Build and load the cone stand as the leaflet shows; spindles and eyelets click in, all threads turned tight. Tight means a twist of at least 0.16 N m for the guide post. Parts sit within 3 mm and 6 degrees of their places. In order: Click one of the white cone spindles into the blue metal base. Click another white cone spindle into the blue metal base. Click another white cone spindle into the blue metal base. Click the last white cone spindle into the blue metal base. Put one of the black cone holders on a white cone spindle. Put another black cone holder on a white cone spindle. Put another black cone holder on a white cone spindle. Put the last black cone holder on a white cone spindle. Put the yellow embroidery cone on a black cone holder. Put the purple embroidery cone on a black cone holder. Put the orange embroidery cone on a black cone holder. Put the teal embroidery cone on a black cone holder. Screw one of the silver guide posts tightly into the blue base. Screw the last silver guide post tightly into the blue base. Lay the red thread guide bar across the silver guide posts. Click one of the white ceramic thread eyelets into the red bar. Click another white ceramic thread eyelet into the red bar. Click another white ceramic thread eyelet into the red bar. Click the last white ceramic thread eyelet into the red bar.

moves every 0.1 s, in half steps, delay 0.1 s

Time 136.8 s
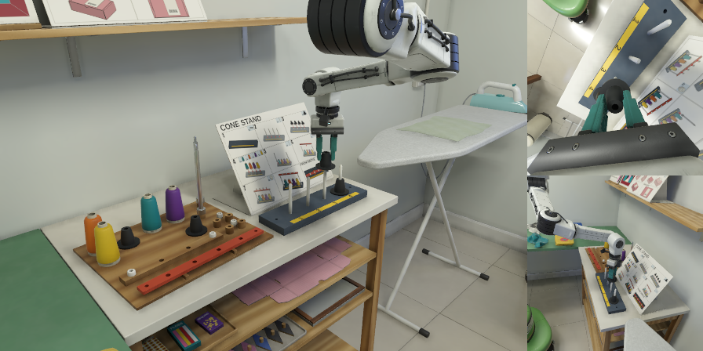C522 R547611550500600500400500506030e591529480

R500532500
R500544500
R500556500
R500564500e482530500
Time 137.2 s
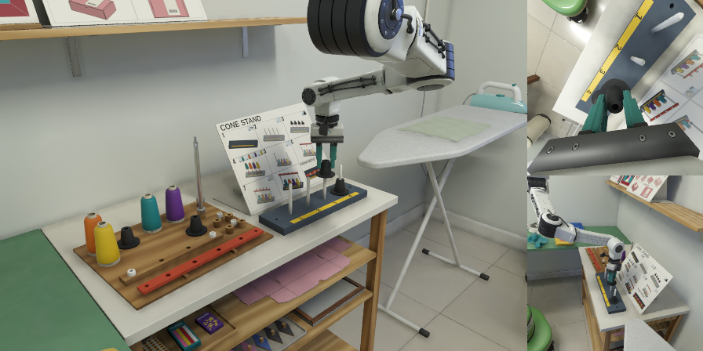C522 R547617550500600500400500506030e589532480

R500564500e480530500
R500558500e480528500
R500546500e484524498
R502536500e488520498
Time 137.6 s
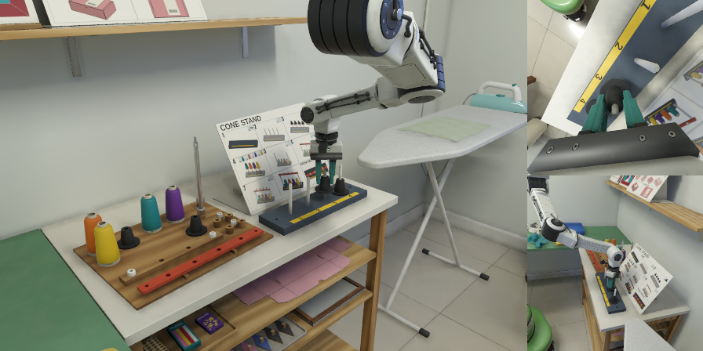C522 R547631550500600500400500506030e584540481

R500528498e490516498
R500516498e494508500
hold
hold
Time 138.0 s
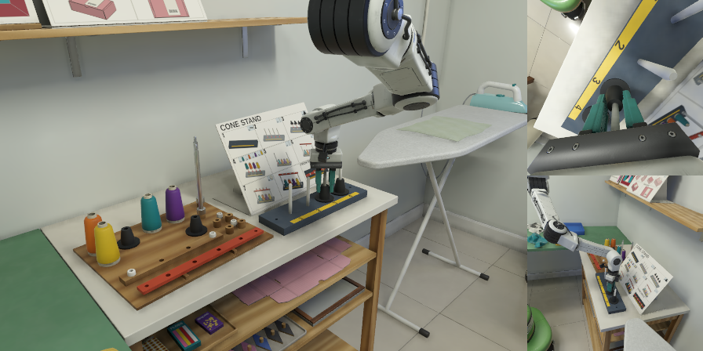C522 R547636550500600500400500506029e583542481

R500504500500500500517
hold
hold
hold
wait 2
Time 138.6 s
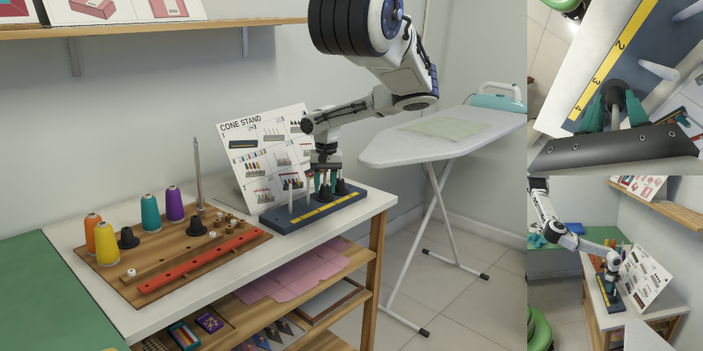C522 R547637550500600500400500506046e583542481

R500484500
R500464500
R500438500
R500416500e530454500
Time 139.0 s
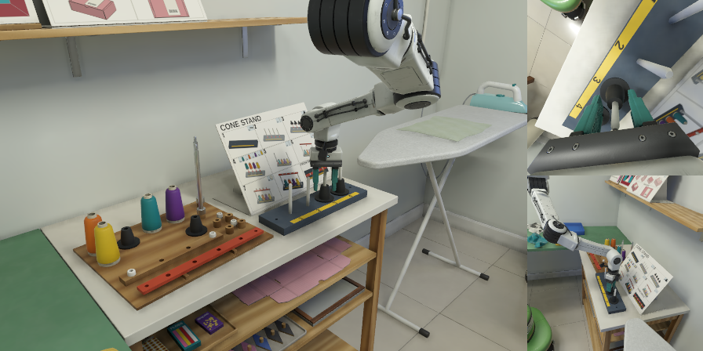C522 R547633550500600500400500506046e584541481

R498412496e530450500
R490426490e524460498
R474450474e518478494
R455470459e512490494
